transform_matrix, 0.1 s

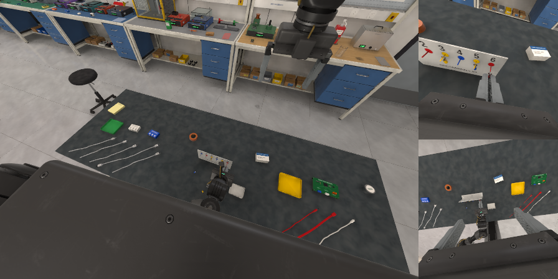R 521 -80 573, 0 0 -100, 0 -100 0, 110. L 430 16 67, 76 -7 -64, -9 -100 0, 4. Camera 118 20 806, 53 16 -83, 28 -96 0
right matrix: 1.000 0.000 0.000 0.521 0.000 -1.000 -0.001 -0.080 0.000 0.001 -1.000 0.573; gripper: 0.110
left matrix: 0.639 -0.090 0.764 0.430 -0.061 -0.996 -0.066 0.016 0.767 -0.005 -0.642 0.067; gripper: 0.004

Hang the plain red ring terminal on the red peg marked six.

left matrix: 0.640 -0.091 0.763 0.434 -0.061 -0.996 -0.067 0.016 0.766 -0.003 -0.643 0.066; gripper: 0.000
